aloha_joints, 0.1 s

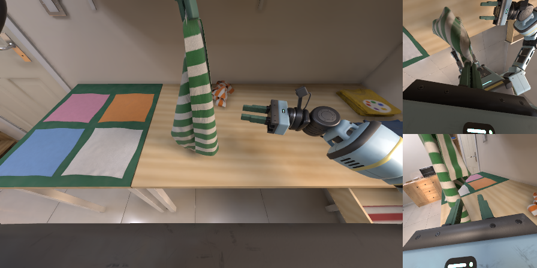R joints 69 58 -50 107 141 -34 -74, 526 -149 997, 30 95 -10, 95 -30 1, 36. L joints 144 6 -77 51 128 -116 30, 487 20 1258, -28 -24 -93, -49 -80 35, 2. Torso joints 406. Base. Head 0 52. Camera 189 0 1305, 62 0 -78, 0 -100 0
[2.517, 0.112, -1.350, 0.897, 2.227, -2.019, 0.524, 0.02, 1.209, 1.014, -0.876, 1.874, 2.456, -0.587, -1.295, 0.32, 0.406, 0.000, 0.000, 0.000, 0.000, 0.899]

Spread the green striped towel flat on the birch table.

[2.509, 0.138, -1.342, 0.931, 2.239, -1.994, 0.569, 0.00, 1.210, 1.014, -0.877, 1.874, 2.455, -0.586, -1.294, 0.32, 0.406, 0.000, 0.000, 0.000, -0.001, 0.899]
